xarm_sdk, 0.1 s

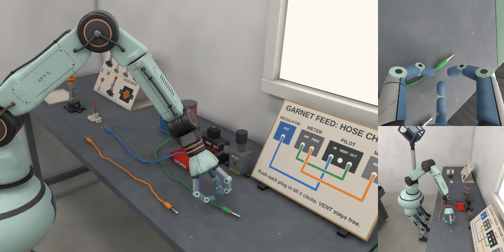R 486 -355 893, 18 -55 -82, -68 -67 29, 28, tips 0 -22 133, 19 11 133, -19 11 132. Base. Camera -89 -1036 1533, 51 75 -42, 83 -56 0
arm.set_servo_cartesian([486.4, -355.3, 892.8, 160.3, -29.7, -35.6])
arm.set_gripper_position(166)
arm.move_thumb(0.0, -21.8, 132.9)
arm.move_index(18.6, 11.3, 132.8)
arm.move_middle(-19.1, 11.2, 132.4)
base.move(0.0, 0.0, 0.0)

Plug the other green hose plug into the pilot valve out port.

arm.set_servo_cartesian([487.7, -359.3, 888.3, 160.6, -29.7, -37.0])
arm.set_gripper_position(165)
arm.move_thumb(0.0, -21.7, 132.9)
arm.move_index(18.4, 11.2, 132.6)
arm.move_middle(-19.8, 11.8, 132.4)
base.move(0.0, -0.1, 0.0)
